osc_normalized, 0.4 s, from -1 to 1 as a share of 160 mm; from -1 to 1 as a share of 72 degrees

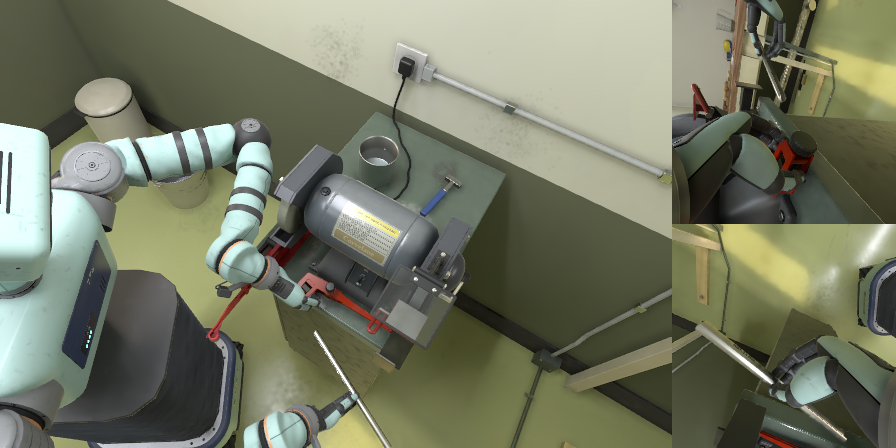R 582 -141 17, 84 52 -18, -20 -1 -98, 6, tips 12 31 104, 19 49 105, 4 51 105. L 485 70 17, 29 38 -88, -76 65 2, 32, tips 12 -17 104, 18 -61 105, 3 -63 105. Camera 520 -259 842, 4 52 -85, 100 -3 3

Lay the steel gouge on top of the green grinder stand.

[0.000, 0.000, 0.000, 0.000, 0.000, 0.000, 1.00, 0.006, 0.005, 0.000, -0.003, 0.007, 0.000, 0.000, 0.000, 0.000, 0.009, -0.011, 0.013, 0.000, 0.000, 0.000, -0.71, -0.003, 0.043, 0.002, 0.002, -0.041, 0.000, 0.000, -0.059, -0.001]
